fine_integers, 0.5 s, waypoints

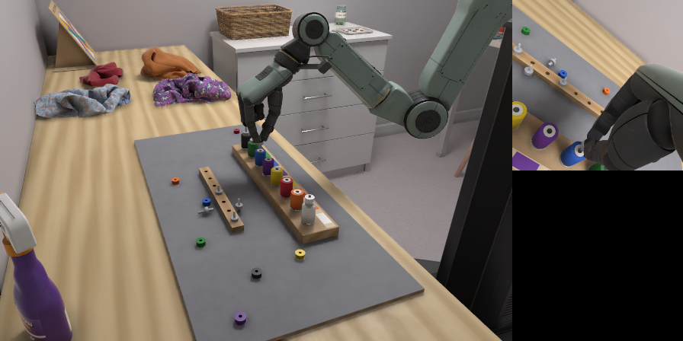R 586 -108 110, 2 0 -100, 100 6 2, 0, tips 19 47 148, 22 65 150, 8 54 76, -14 51 68. Camera 867 746 512, -26 -83 -48, -95 30 0
58636,-10822,11049,21453,22768,181,0,1890,4676,14838,2198,6517,15027,837,5381,7608,-1355,5127,6767

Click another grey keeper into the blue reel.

58631,-10827,10519,21463,22778,155,7,2065,5650,14544,2372,5563,14713,837,5306,7652,-1351,5096,6782
